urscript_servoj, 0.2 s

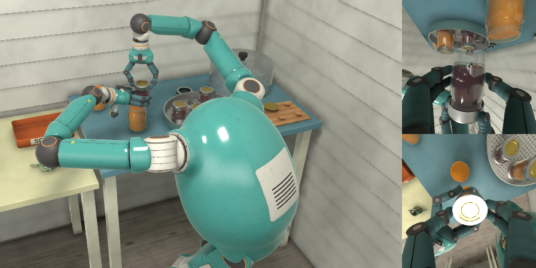R joints 137 52 -69 95 115 -104 -140, 449 -48 250, 1 0 -100, -77 -63 0, 54, tips 0 -35 145, 12 36 146, -12 36 146. L joints 97 65 -57 113 -47 38 44, 451 -47 192, -9 -93 -35, 100 -10 0, 53, tips 0 35 145, 12 -36 146, -12 -35 146. Torso joints 373. Base. Camera -670 1049 1058, 50 -67 -55, -78 -63 5
servoj([2.3892, 0.9027, -1.2082, 1.6660, 2.0156, -1.8195, -2.4487]) # right
rq_move(147) # right
set_thumb([0.000, -0.035, 0.145]) # right
set_index([0.012, 0.036, 0.146]) # right
set_middle([-0.012, 0.036, 0.146]) # right
servoj([1.6851, 1.1419, -0.9964, 1.9769, -0.8193, 0.6586, 0.7722]) # left
rq_move(148) # left
set_thumb([0.000, 0.035, 0.145]) # left
set_index([0.012, -0.036, 0.146]) # left
set_middle([-0.012, -0.035, 0.146]) # left
set_torso([0.373])
set_base([0.000, 0.000, 0.0000])

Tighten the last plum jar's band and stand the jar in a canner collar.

servoj([2.3897, 0.9000, -1.2095, 1.6616, 2.0161, -1.8223, -2.4497]) # right
rq_move(176) # right
set_thumb([0.000, 0.000, 0.132]) # right
set_index([0.012, 0.006, 0.138]) # right
set_middle([-0.012, 0.008, 0.139]) # right
servoj([1.6828, 1.1433, -0.9948, 1.9770, -0.8183, 0.6575, 0.7705]) # left
rq_move(178) # left
set_thumb([0.000, -0.001, 0.132]) # left
set_index([0.012, -0.006, 0.138]) # left
set_middle([-0.012, -0.006, 0.138]) # left
set_base([-0.012, 0.023, -0.1113])
